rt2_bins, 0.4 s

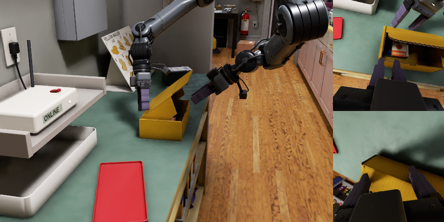R 407 38 888, -13 38 -92, 38 -84 -39, 84. L 209 83 955, 77 1 -63, 2 -100 0, 20. Base. Camera 62 1231 1350, 20 -91 -36, -98 -21 0

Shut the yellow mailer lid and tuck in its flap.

0 128 128 128 128 128 128 27 127 91 172 126 161 129 95 128 128 128
